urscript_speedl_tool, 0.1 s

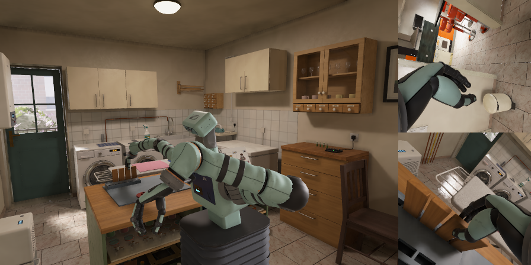R -554 491 1784, -11 99 -7, -57 -1 82, 22, tips 12 22 105, 18 56 105, 3 57 105. L -125 304 545, -2 93 -36, 100 1 -2, 15, tips 13 -26 105, 17 -54 105, 4 -53 105. Base. Camera 1474, 0 12 99, 100 1 0

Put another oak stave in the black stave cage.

speedl(in_tool([0.006, 0.005, -0.003, 0.00, 0.00, 0.00]), a=5) # right
rq_move(186) # right
set_thumb([0.000, 0.000, 0.000]) # right
set_index([0.000, 0.000, 0.000]) # right
set_middle([0.000, 0.000, 0.000]) # right
speedl(in_tool([0.000, 0.000, 0.000, 0.00, 0.00, 0.00]), a=5) # left
rq_move(208) # left
set_thumb([0.000, 0.000, 0.000]) # left
set_index([0.000, 0.000, 0.000]) # left
set_middle([0.000, 0.000, 0.000]) # left
set_base([0.000, 0.000, 0.00])
